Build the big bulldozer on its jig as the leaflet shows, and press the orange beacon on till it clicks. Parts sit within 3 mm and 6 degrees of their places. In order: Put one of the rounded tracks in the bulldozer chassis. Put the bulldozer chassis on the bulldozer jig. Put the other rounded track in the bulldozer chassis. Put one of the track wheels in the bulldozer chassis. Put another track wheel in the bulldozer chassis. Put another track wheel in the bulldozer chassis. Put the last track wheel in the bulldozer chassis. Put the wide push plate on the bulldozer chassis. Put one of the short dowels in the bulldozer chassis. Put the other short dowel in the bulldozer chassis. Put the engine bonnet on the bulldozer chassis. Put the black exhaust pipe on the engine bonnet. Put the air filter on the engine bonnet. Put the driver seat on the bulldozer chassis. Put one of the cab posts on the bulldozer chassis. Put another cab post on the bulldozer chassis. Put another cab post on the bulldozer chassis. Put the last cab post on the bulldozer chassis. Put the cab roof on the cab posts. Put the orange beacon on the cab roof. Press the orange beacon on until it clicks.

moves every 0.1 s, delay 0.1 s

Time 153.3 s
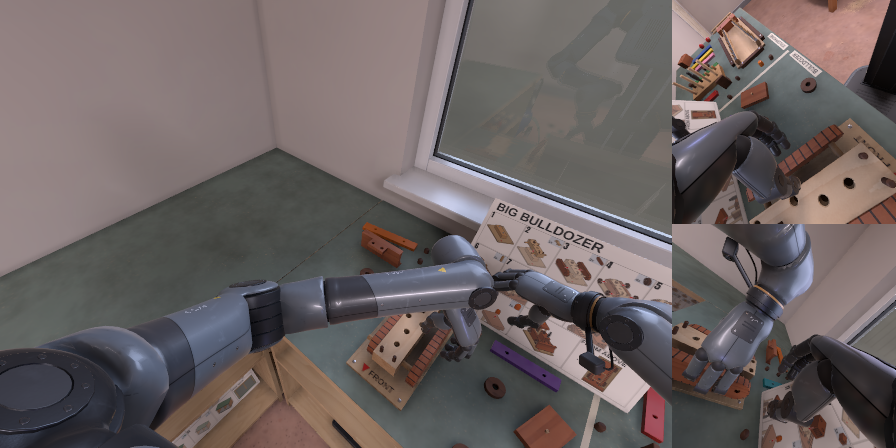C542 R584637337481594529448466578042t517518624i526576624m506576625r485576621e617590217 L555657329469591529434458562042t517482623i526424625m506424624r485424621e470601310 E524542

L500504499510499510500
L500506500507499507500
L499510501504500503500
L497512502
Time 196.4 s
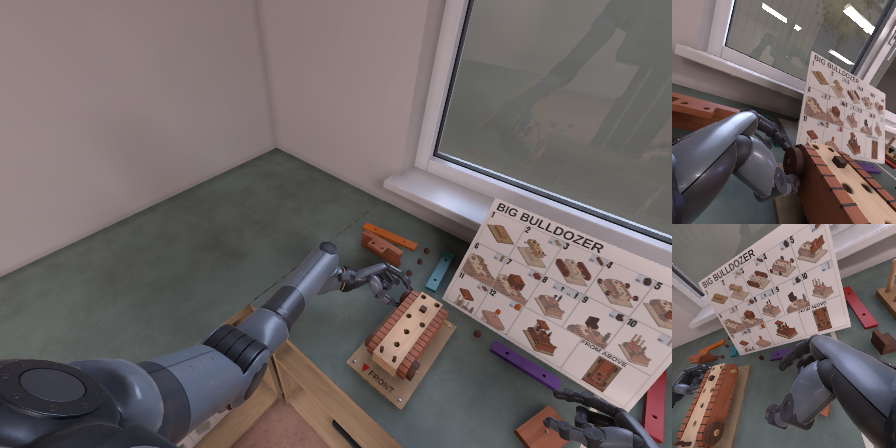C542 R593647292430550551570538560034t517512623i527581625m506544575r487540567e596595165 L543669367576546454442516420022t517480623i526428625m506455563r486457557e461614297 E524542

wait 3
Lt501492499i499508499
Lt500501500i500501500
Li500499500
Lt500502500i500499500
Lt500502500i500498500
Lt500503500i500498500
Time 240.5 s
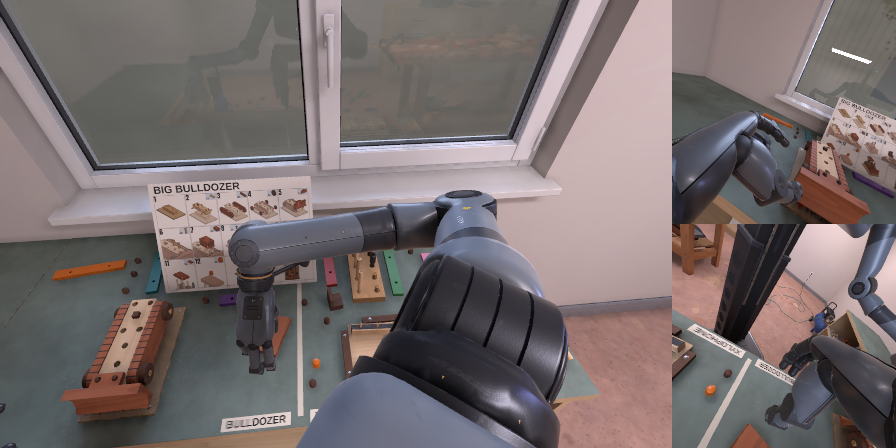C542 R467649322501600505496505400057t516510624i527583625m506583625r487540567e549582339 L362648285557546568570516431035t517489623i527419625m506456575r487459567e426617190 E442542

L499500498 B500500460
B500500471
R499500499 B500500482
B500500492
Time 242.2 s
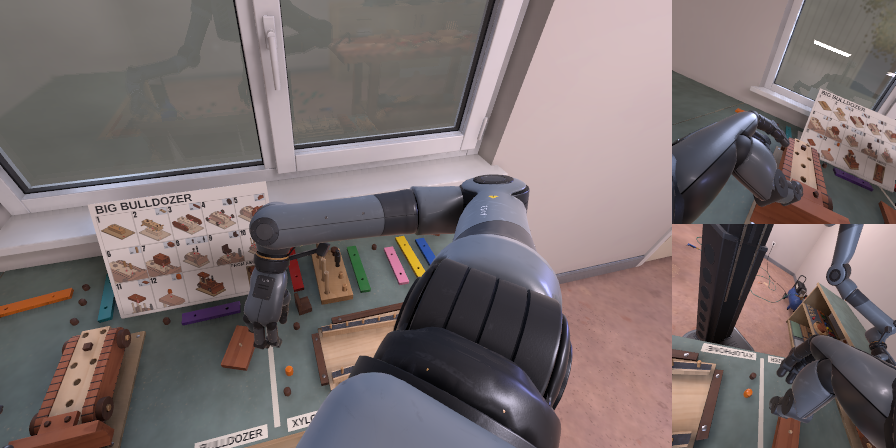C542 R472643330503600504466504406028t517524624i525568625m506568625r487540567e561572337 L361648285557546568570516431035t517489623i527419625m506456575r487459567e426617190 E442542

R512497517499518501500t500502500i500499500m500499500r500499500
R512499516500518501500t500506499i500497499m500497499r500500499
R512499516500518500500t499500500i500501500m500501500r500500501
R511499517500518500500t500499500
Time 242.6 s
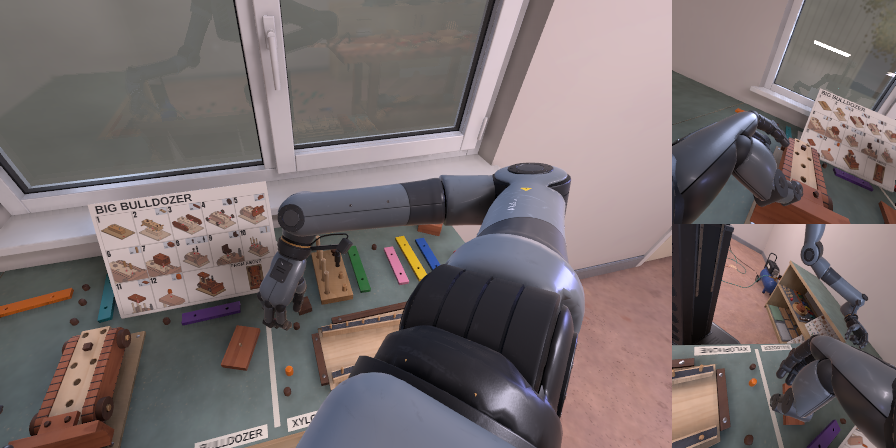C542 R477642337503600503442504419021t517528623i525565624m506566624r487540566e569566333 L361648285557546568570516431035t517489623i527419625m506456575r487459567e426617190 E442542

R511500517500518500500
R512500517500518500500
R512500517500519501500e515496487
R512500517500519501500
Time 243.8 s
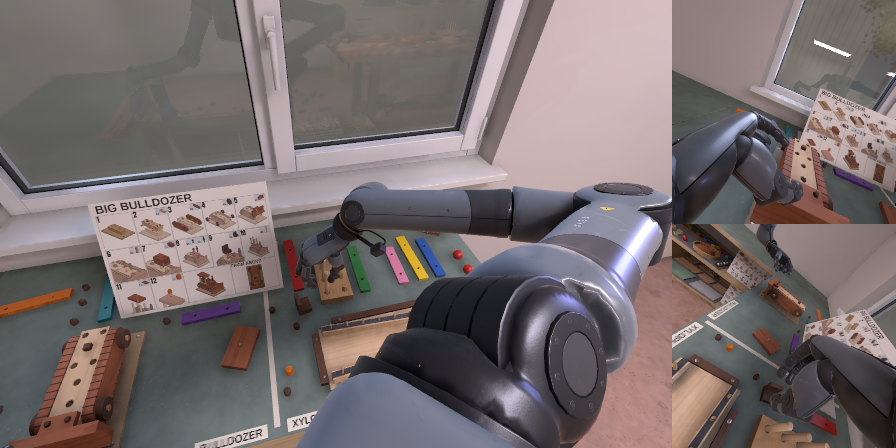C542 R492642359502600499400501490024t517526623i525567625m506567624r487540567e585565317 L361648285557546568570516431035t517489623i527419625m506456575r487459567e426617190 E442542

R511502517501519501500e508512485
R511504516501518501500
R512506516500518500500
R512508516500518500500
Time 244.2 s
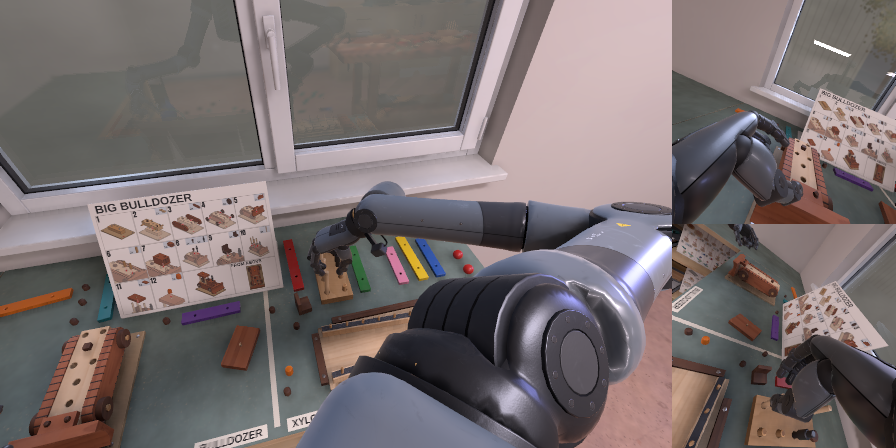C542 R497643367501600499402501519024t517526623i525567625m506567624r487540567e588568312 L361647285557546568570516431035t517489623i527419625m506456575r487459567e426617190 E442542

R512513516501518500500
R511517516501518501500
R509520513501515501500
R507522510501511500500
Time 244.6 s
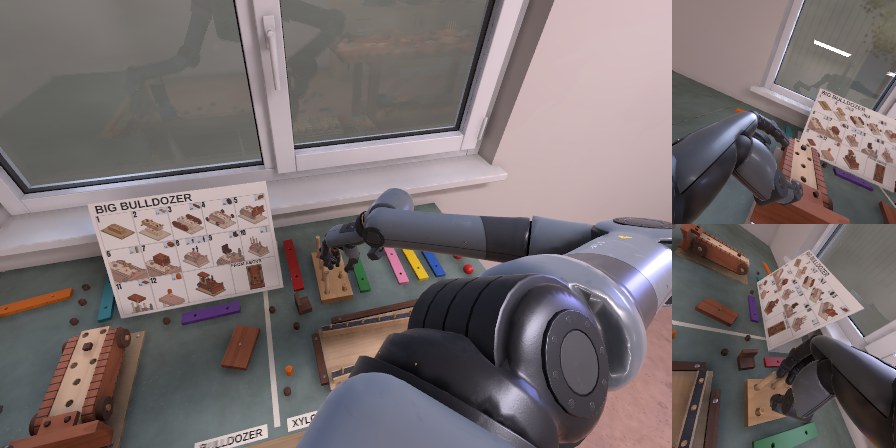C542 R502649374500600499411500545024t517526623i525567625m506567624r487540567e588574308 L361647285557546568570516431035t517489623i527419625m506456575r487459567e426617190 E442542

R505519507501507500500
R502514503500504500500
R501507501500502500500
hold
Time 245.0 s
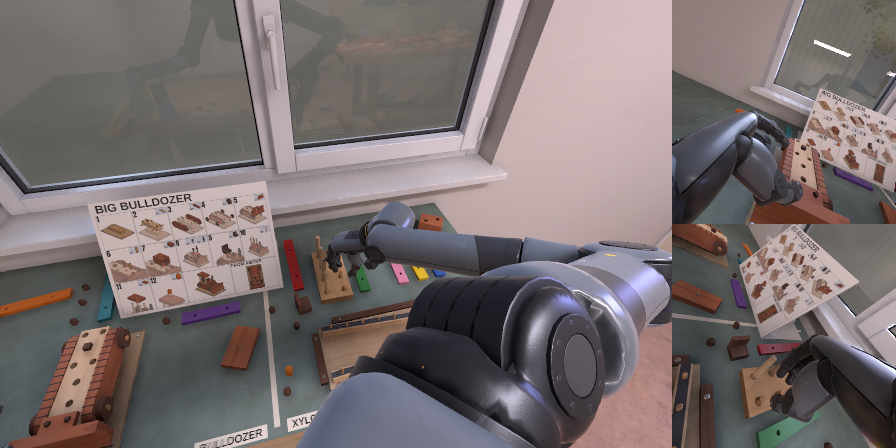C542 R504657377500600500415500553024t517526623i525567625m506567624r487540567e587579307 L361648285557546568570516431035t517489623i527419625m506456575r487459567e426617189 E442542

hold
hold
R500500500
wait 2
R500505499
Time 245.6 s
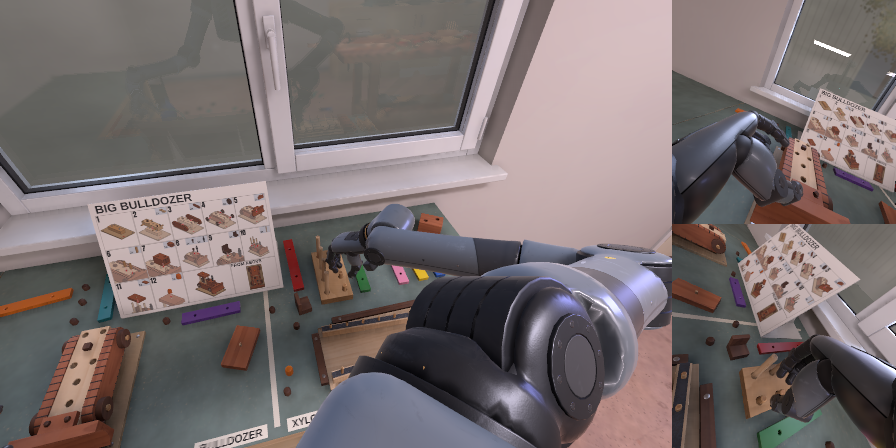C542 R504657377500600500416500554024t517526623i525567625m506567624r487540567e587579307 L361647285557546568570516431035t517489623i527419625m506456575r487459567e426617190 E442542

R501512499
R501519499
R501523499
R501523499500501500500
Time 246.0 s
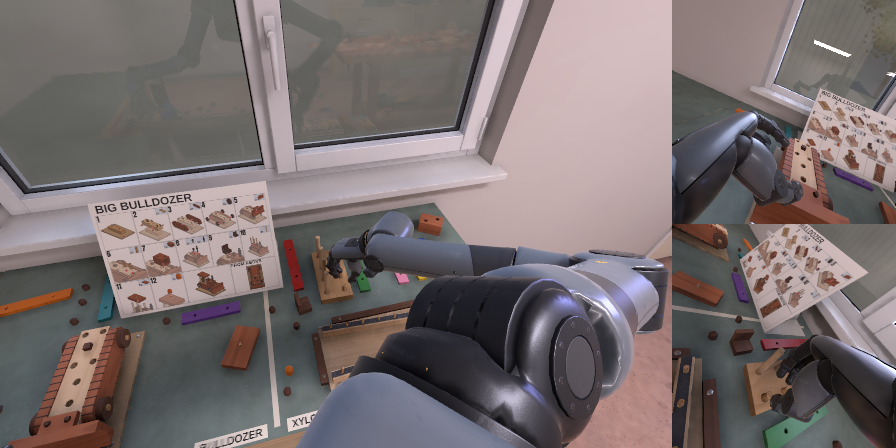C542 R505664376500600500416500554024t517526623i525567625m506567624r487540567e586583307 L361647285557546568570516431035t517489623i527419625m506456575r487459567e426617190 E442542

R500519500t500502500i500498500m500498500
R500514500t500503500i500499500m500499500r500500499
R501510500t500508498i500496499m500497499r500500497
R500505500t500501500i500499500m500500501r500500499
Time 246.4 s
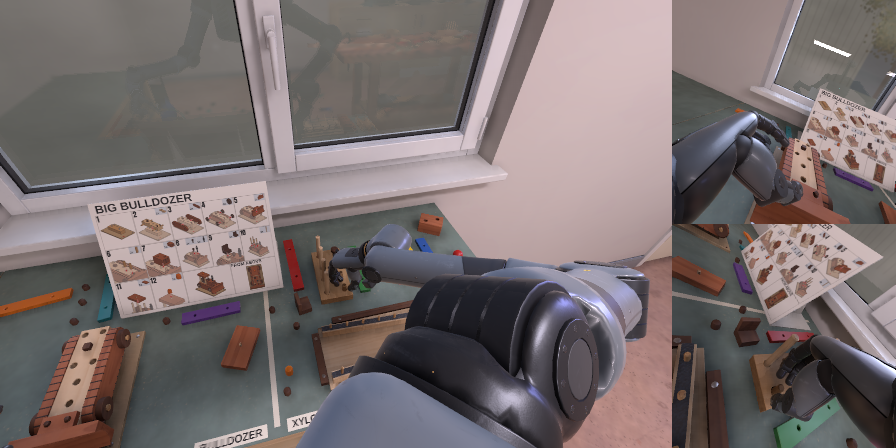C542 R505671376500600500416500554020t517529623i525565624m506566624r487540566e584587306 L361648285557546568570516431035t517489623i527419625m506456575r487459567e426617190 E442542

Rt500505499i500497499m500497499r500500499
Rt500497501i500500501m500500501r500500502
Rt500501500i500499500m500498500r500500501
Rt500499501
Rt500503501i500495500m500495500
Rm500495500
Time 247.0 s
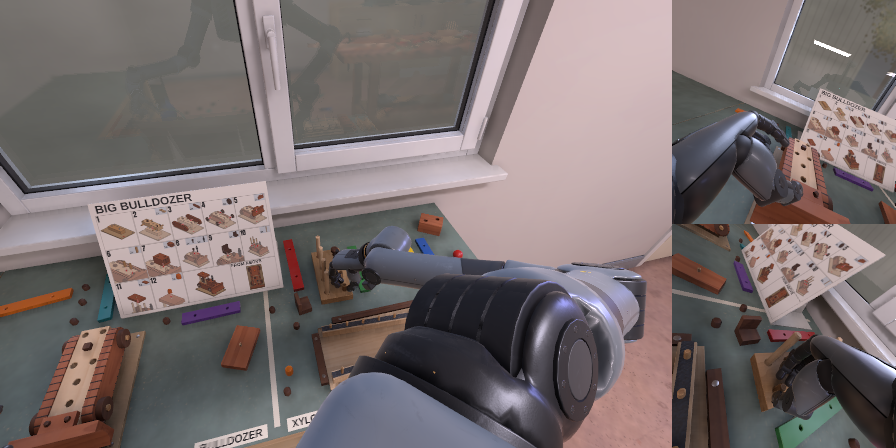C542 R505672376500600500416500554015t517531624i525563624m506563625r487540567e584587306 L361647285557546568570516431035t517489623i527419625m506456575r487459567e426617190 E442542

Rt500505500m500495500
Rt500506500i500495500m500495500
Ri500495500m500495500
Rt500501500i499495500m500495500
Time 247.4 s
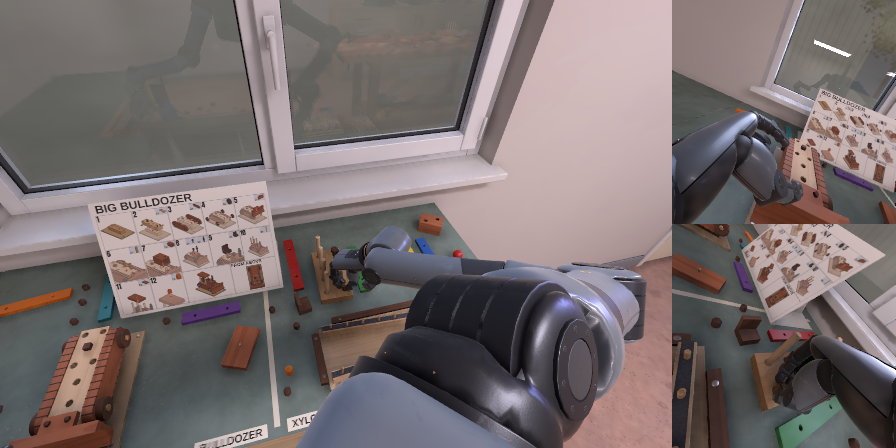C542 R505672376500600500416500554005t517536624i524558625m506557625r487540567e584587306 L361647285557546568570516431035t517489623i527419625m506456575r487459567e426617190 E442542

Rt500505498i500498499m500498499
Rt501512496i500496498m500497498r500500498
Rt502518493i500494497m500495496r500500497
Rm500494496
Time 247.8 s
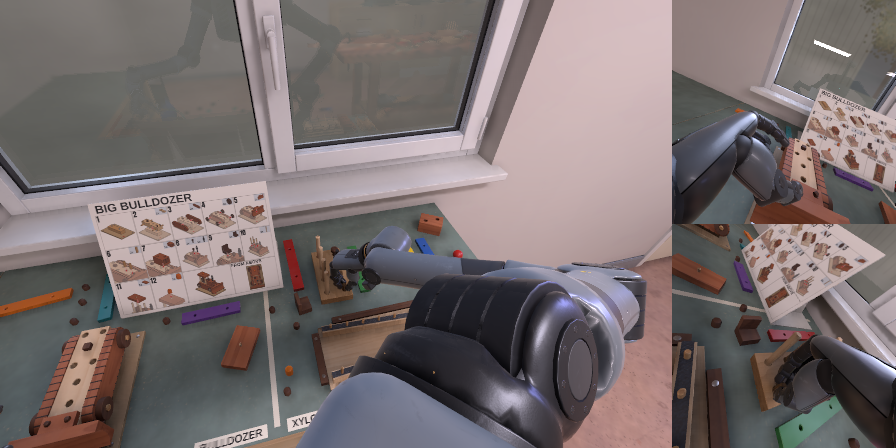C542 R505672376500600500416500554002t517538623i524557625m506556625r487540565e584587306 L361647285557546568570516431035t517489623i527419625m506456575r487459567e426617190 E442542

Ri499492497m500492496r500500497
Rt502514495r500500497
hold
Rr500500497
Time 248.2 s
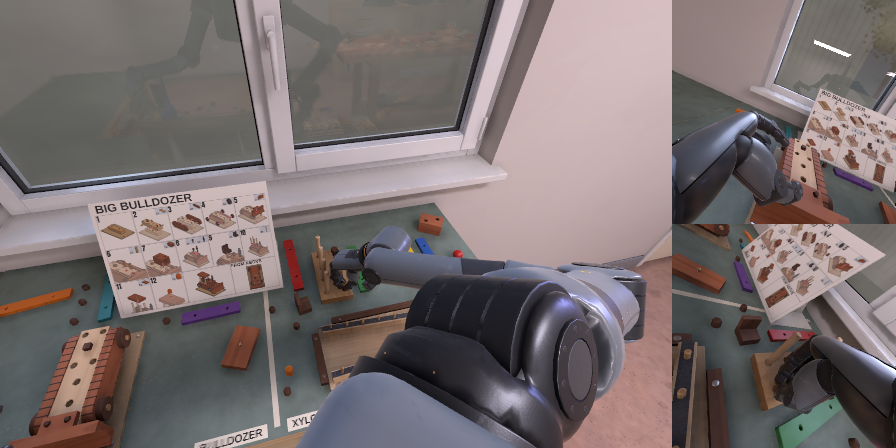C542 R505672376500600500416500554002t517538623i524557625m506556624r487540561e584587306 L361647285557546568570516431035t517489623i527419625m506456575r487459567e426617190 E442542

hold
R500499500
R500494500r500501498 L498499500499501502500
R500487500 L496498501497501504500
R500483499 L493496503495502507500
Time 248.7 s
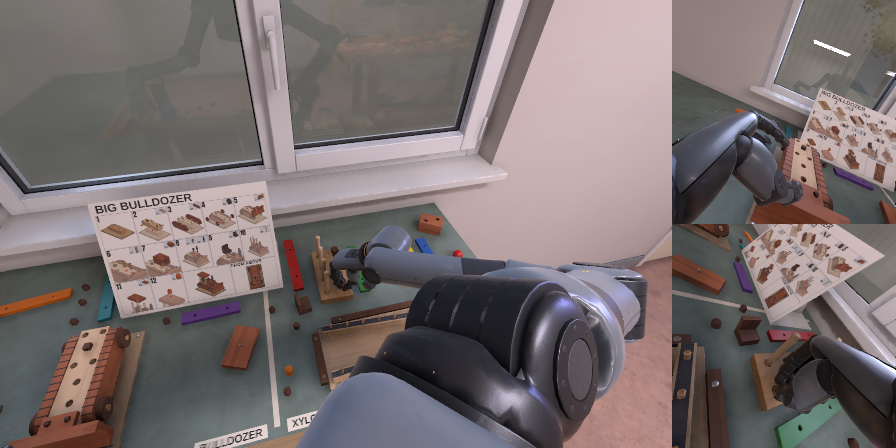C542 R505670376500600500416500554002t517538623i524557625m506556624r487541559e584586306 L361647285556548567570517430035t517489623i527419625m506456575r487459567e425616190 E442542

R500479499r500501498 L491494504494503510500
R498472498 L489492505493504513500
R494464497500499500500 L488493505492504514500
R489460494500498500500 L487492505492504515500
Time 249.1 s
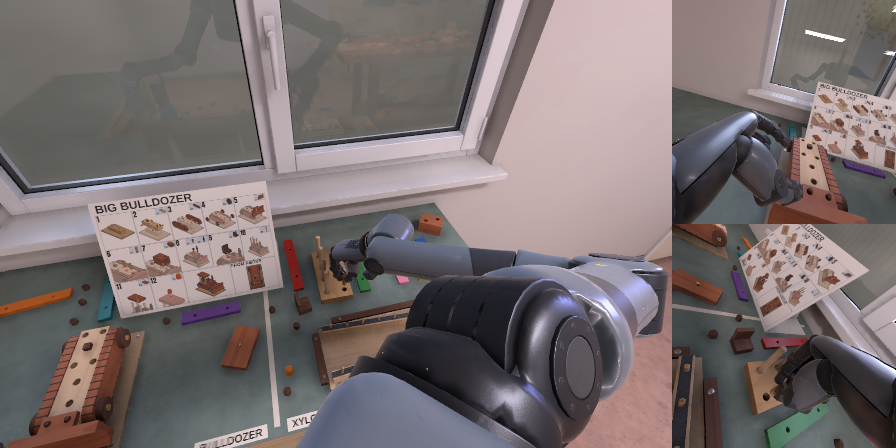C542 R504659376500600500416500554002t517538623i524557625m506556624r487542557e587580306 L356645286550563559563520425035t517489623i527419625m506456575r487459567e420613191 E442542

R482460490500498500500 L487492505492505516500
R473465488500497500500 L487493505492505516500
R465473486500496500500 L487493505493504516500
R457482486501496500500 L488493506494504516500
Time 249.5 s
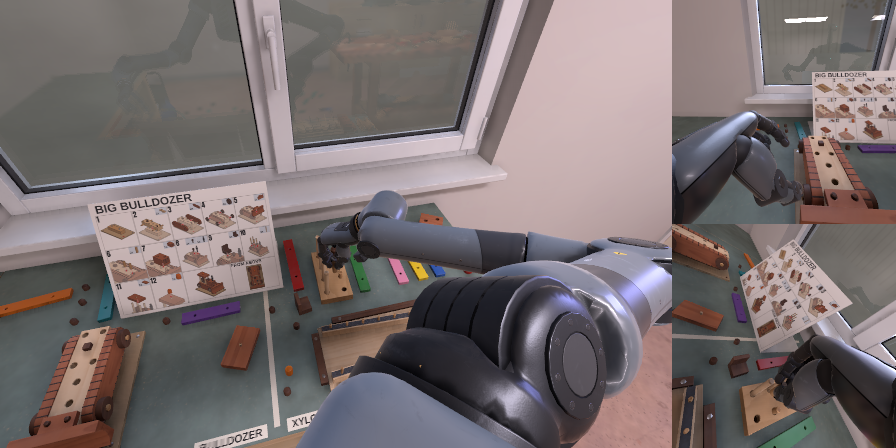C542 R494642371500600501414499551002t517538623i524557625m506556624r487542556e587577310 L350643288537580548552525418035t517489623i527419625m506456575r487459567e415608193 E442542

R452491485500495501500e481508524 L488493505494504516500
R450496484500495501500e477508527 L487493505495504516500
R450499484501495501500e473512526 L488494505496505517500
R450500484501495501500 L488494505496505517500
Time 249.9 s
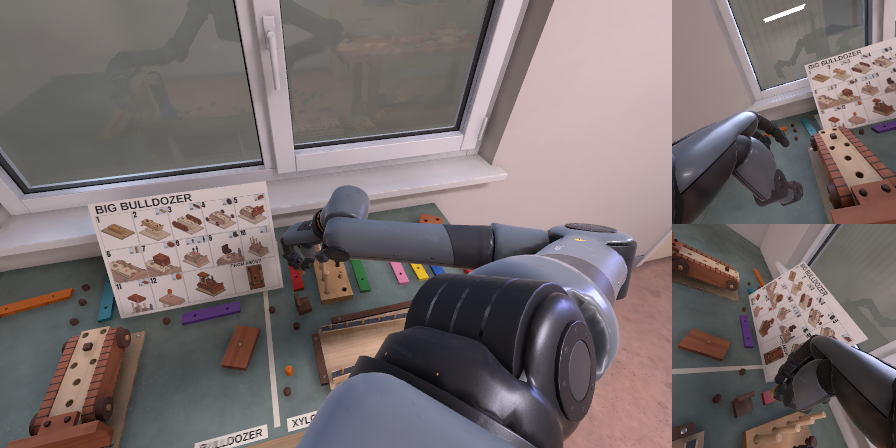C542 R473639364499600501410499544002t517538623i524557625m506556624r487542556e577581320 L344640290518590539540529413035t517489623i527419625m506456575r487459567e412605194 E442542

R450499483500495501500 L489494504496504516500
R450499483500495501500 L490494504497503515500
R451500482500495501500 L491496504498503513500
R451500480501494502500 L494497502499503509500
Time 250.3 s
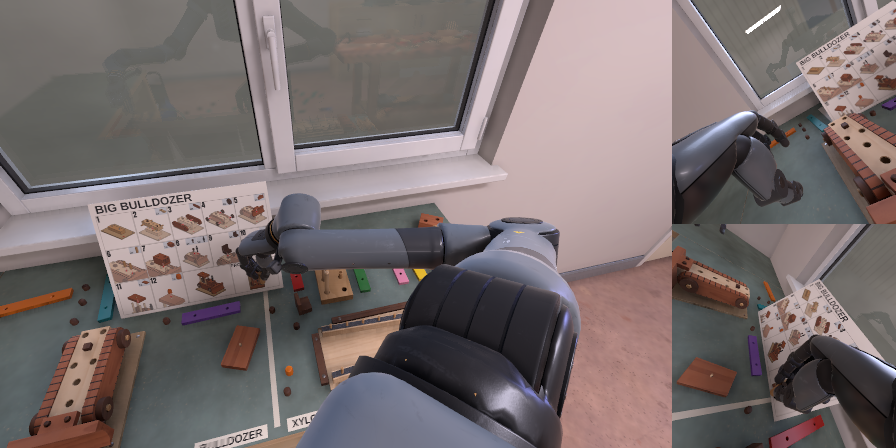C542 R451639357499600502407498537002t517538623i524557625m506556624r487542556e561589330 L339638292498594534527533410035t517489623i527419625m506456575r487459567e411604195 E442542

R452500478501494502500 L496498501500502505500
R453499476500495501500 L498499500500500503500
R454499474500495501500
R455500472501494501500 L500500500500500500500
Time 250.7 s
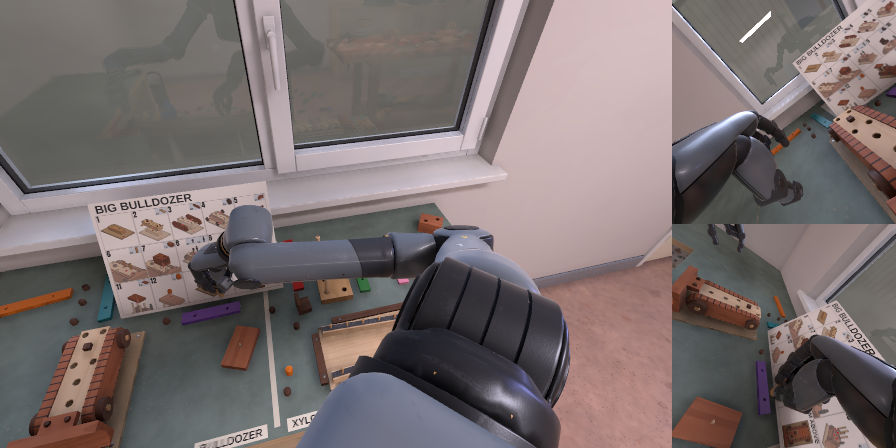C542 R430639347498600502405497530002t517538623i524557625m506556624r487542556e542597333 L337637293491594533523534409035t517489623i527419625m506456575r487459567e411603195 E442542

R457500471501494501500t501514496i499491497r500501500
R458499469500494502500
R459499467500494502500
R461500464500495501500
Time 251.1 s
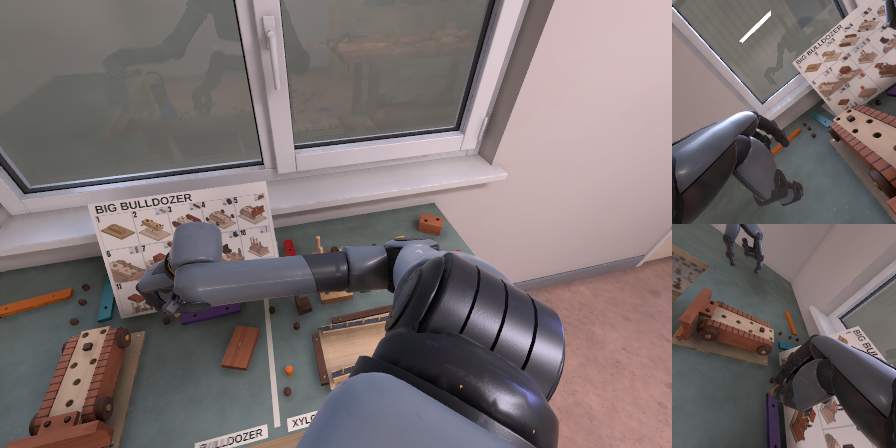C542 R411639334496600503402495521002t517538624i524556625m506556624r486543556e524603332 L337637293492594533523534409035t517489623i527419625m506456575r487459567e411603195 E442542

R463500463501495501500
R463500463501494502500
R463500463500494502500
R463501463500494501500
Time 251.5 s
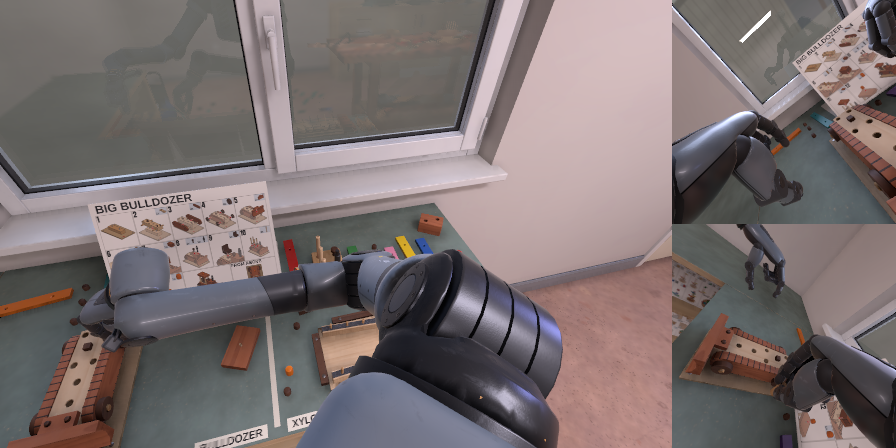C542 R394639318494600504401494512002t517538624i524556625m506556624r486543556e507606327 L337637293492594533523534409035t517489623i527419625m506456575r487459567e411603195 E442542

R463504465500494501500
R467508471500495501500
R473513477500496501500
R479519485
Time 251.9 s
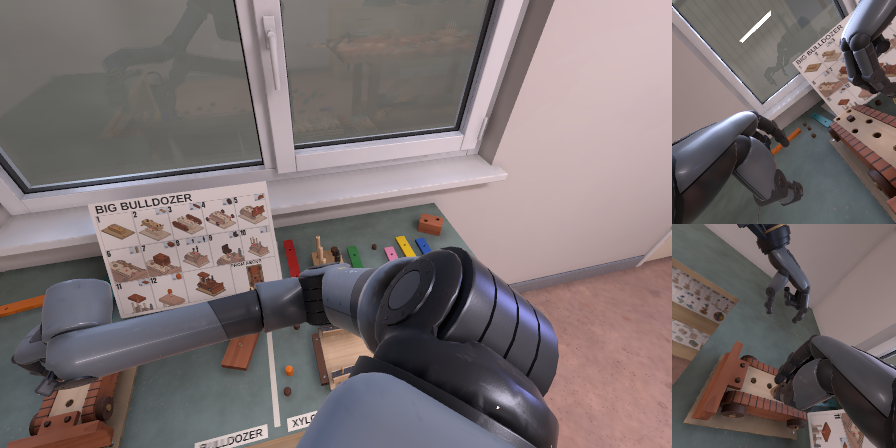C542 R379642304494600503400494504002t517538624i524556625m506556624r486543556e492606320 L337637293492594533523534409035t517489623i527419625m506456575r487459567e411603195 E442542

R485522491500498501500
R492520496
R498516499500500501500
R501509500
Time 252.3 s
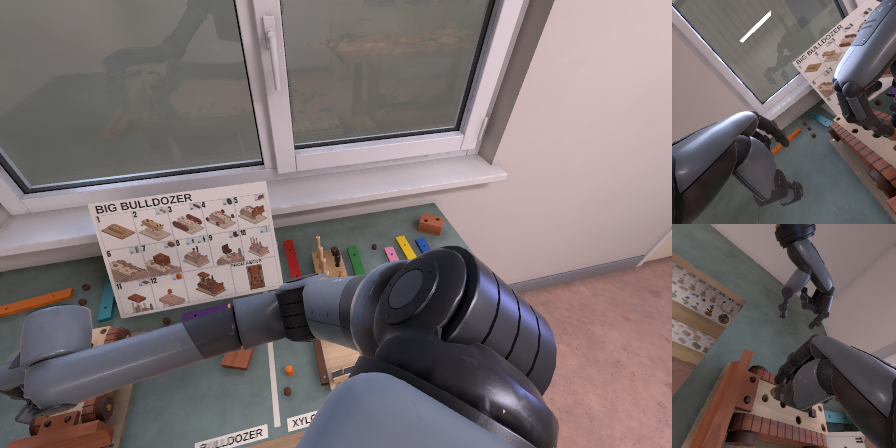C542 R373650300493600503400493501002t517538624i524556625m506556624r486543556e489607316 L337637293492594533523534409035t517489623i527419625m506456575r487459567e411603195 E442542

hold
hold
hold
hold
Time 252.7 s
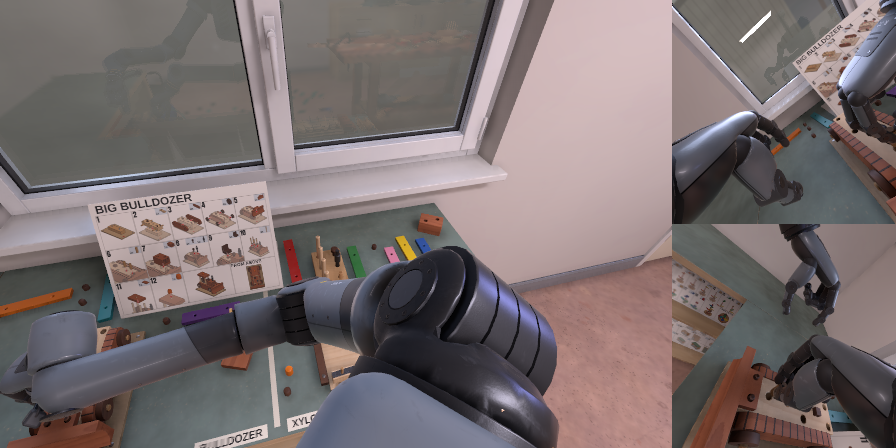C542 R373652300493600503400492502002t517538624i524556625m506556624r486543556e489607316 L337637293492594533523534409035t517489623i527419625m506456575r487459567e411603195 E442542

hold
R501502500500500499500
R501505500501500498500
R501505500
R500505500
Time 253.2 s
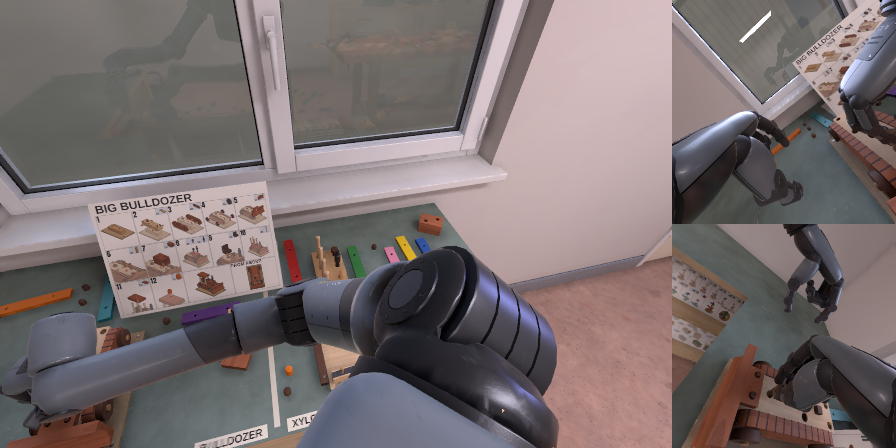C542 R373653300494600504400494501002t517538624i524556625m506556624r486543556e489607315 L337637293492594533523534409035t517489623i527419625m506456575r487459567e411603195 E442542

R500506500
R501506499
R501507499
R500508500
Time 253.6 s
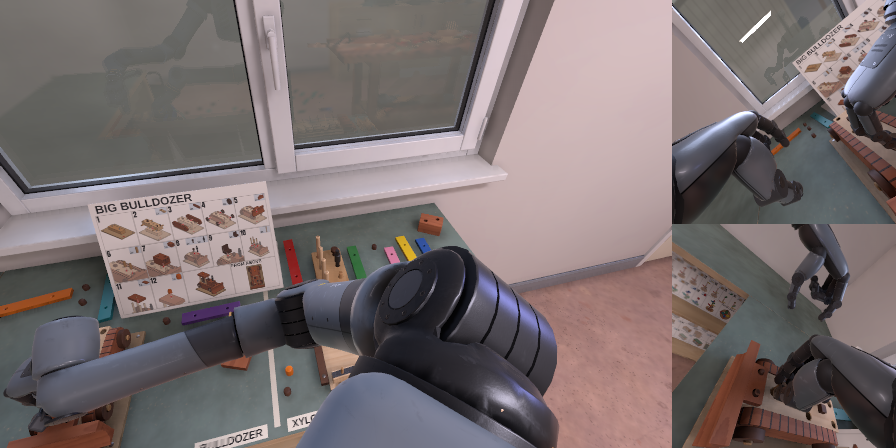C542 R373656300494600504400494501002t517538624i524556625m506556624r486543556e489608314 L337637293492594533523534409035t517489623i527419625m506456575r487459567e411603195 E442542

R500508500
R500508500
hold
hold
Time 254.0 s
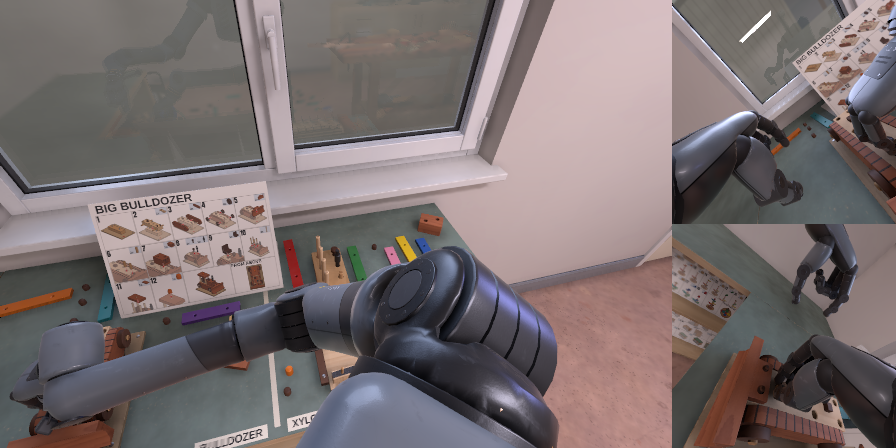C542 R373659300494600504400494501002t517538624i524556625m506556624r486543556e489608314 L337637293492594533523534409035t517489623i527419625m506456575r487459567e411603195 E442542

hold
hold
hold
Rt501509497i500495498m500495498
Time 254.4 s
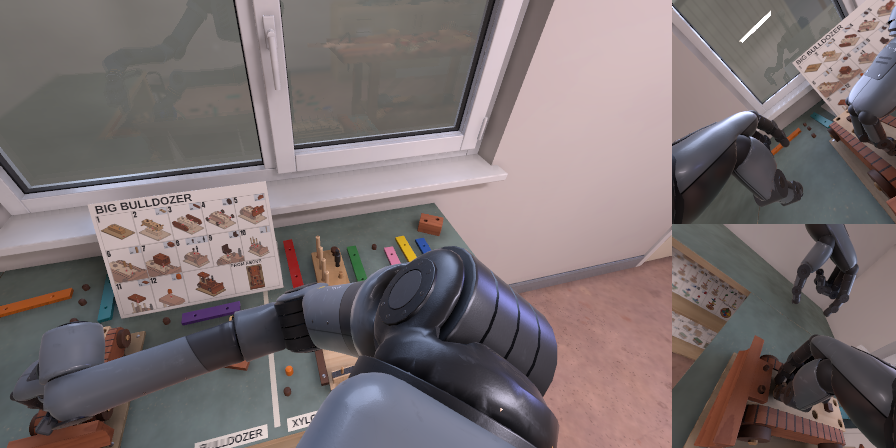C542 R373659300494600504400494501002t517538624i524556625m506556624r486543556e489609314 L337637293492594533523534409035t517489623i527419625m506456575r487459567e411603195 E442542

Rt500502499i500499499m500499499
Rt500499500i500501500m500501500
Rt500499500i500501500m500501500
Rt500498500i500502500m500502500
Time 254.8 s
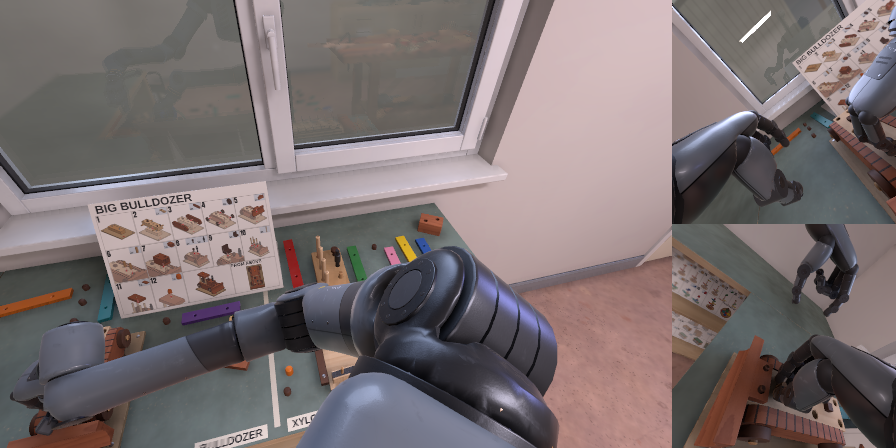C542 R373659300494600504400494501005t517537624i524558625m506558625r486543556e489609314 L337637293492594533523534409035t517489623i527419625m506456575r487459567e411603195 E442542

Rt500497500i500502500m500503500
Rt500493500i501506500m500506500r500499502
Rt500493500m500506500r500498506
Rt500493500i500503500m500503500r500497507
